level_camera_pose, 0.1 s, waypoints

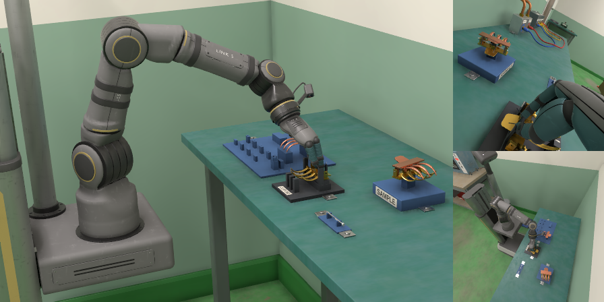R 163 549 1487, 32 94 8, 26 0 -97, 2, tips 13 28 104, 13 49 105, 6 37 57. Base. Camera 1399, -2 32 95, 100 5 0
R541637622532594508526500403002t500500500i500500500m500500500 B500500500

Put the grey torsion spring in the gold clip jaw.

R541637622532594508526500403008t500496500i500504500m500500501 B501500500
